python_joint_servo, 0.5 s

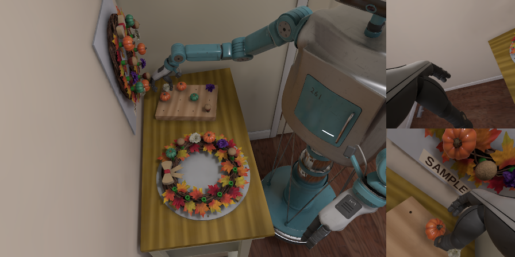R joints 6 44 26 74 33 -60 8, 402 -662 112, 0 1 -100, 80 -60 -1, 62, tips 15 9 124, 21 86 126, 4 85 125. L joints 120 67 -109 134 66 -73 72, 421 250 357, 0 0 -100, -100 0 0, 96, tips 15 12 123, 21 -106 124, 4 -106 125. Torso joints 405. Base. Camera 743 291 1046, -27 -55 -79, -83 55 -10
right.servo_j([0.098, 0.767, 0.446, 1.288, 0.579, -1.054, 0.144])
right.gripper.move(0.062)
right.move_thumb(0.015, 0.009, 0.124)
right.move_index(0.021, 0.086, 0.126)
right.move_middle(0.004, 0.085, 0.125)
left.servo_j([2.090, 1.163, -1.895, 2.340, 1.159, -1.277, 1.251])
left.gripper.move(0.096)
left.move_thumb(0.015, 0.012, 0.123)
left.move_index(0.021, -0.106, 0.124)
left.move_middle(0.004, -0.106, 0.125)
torso.move(0.405)
base.move(0.000, 0.000, 0.000)

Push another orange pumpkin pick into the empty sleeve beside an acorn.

right.servo_j([0.115, 0.737, 0.420, 1.213, 0.564, -0.973, 0.120])
right.move_thumb(0.015, 0.008, 0.124)
